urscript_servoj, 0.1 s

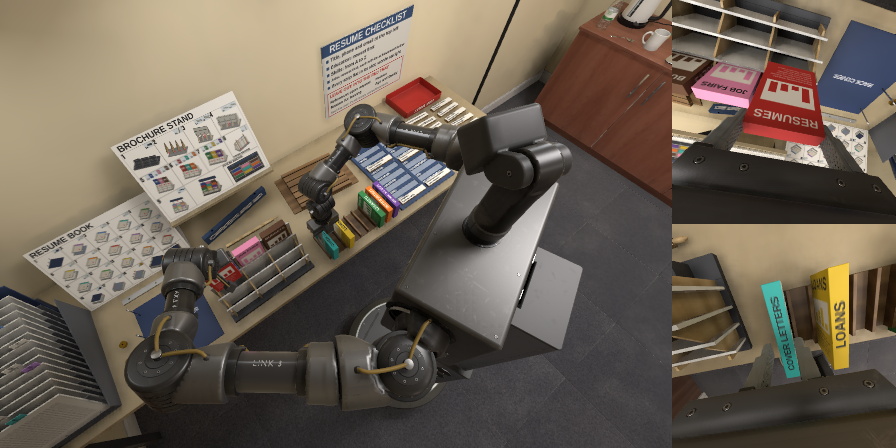R joints 78 8 -113 87 -65 -11 10, 474 -77 127, 0 -1 -100, -35 -94 1, 30. L joints 97 38 -113 92 -49 -9 123, 646 263 293, 39 -15 -91, 35 94 0, 95. Torso joints 921. Base. Camera 120 348 1184, 28 -40 -87, -85 -53 -3
servoj([1.3566, 0.1347, -1.9724, 1.5193, -1.1359, -0.1929, 0.1768]) # right
rq_move(186) # right
servoj([1.6849, 0.6582, -1.9803, 1.6134, -0.8629, -0.1644, 2.1451]) # left
rq_move(35) # left
set_torso([0.921])
set_base([0.000, 0.000, 0.0000])

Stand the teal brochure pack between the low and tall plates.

servoj([1.3188, 0.1327, -1.9871, 1.4715, -1.0999, -0.2033, 0.1341]) # right
servoj([1.6564, 0.6541, -1.9808, 1.6013, -0.8434, -0.1801, 2.1323]) # left
rq_move(58) # left
set_base([0.000, 0.000, -0.0004])
